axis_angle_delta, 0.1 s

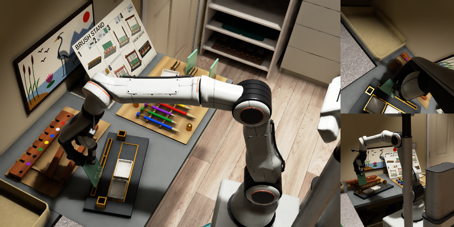R 617 103 1063, -31 2 -95, 94 11 -31, 1, tips 21 57 176, 33 80 178, 9 79 178, -15 61 80, -31 59 72. Base. Camera 221 838 2159, 13 -67 -73, -96 -26 7

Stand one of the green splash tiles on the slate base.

position: 0.8 0.8 -2.0; rotation: 0.64 0.75 0.13 1.3; gripper: 0.0; thumb: 0.3 2.8 -1.2; index: -0.3 -1.3 -0.6; middle: -0.1 -1.4 -0.7; ring: 0.0 0.0 0.0; little: 0.1 0.0 0.0
base: 0.0 0.0 0.0
